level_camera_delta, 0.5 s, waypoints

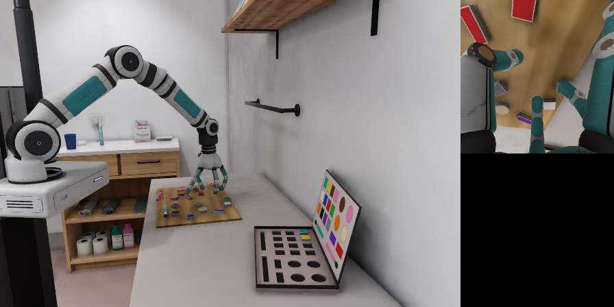R -86 415 1327, 2 100 -1, 88 -2 -48, 66, tips 0 -41 147, 108 -35 134, 24 33 147, -24 33 147, -112 -36 129. Base. Camera 474, 0 20 98, 100 2 0

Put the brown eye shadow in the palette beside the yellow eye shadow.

R397504635501521502500t500500500i504499496m500500500r500500500l500500500 B500500500
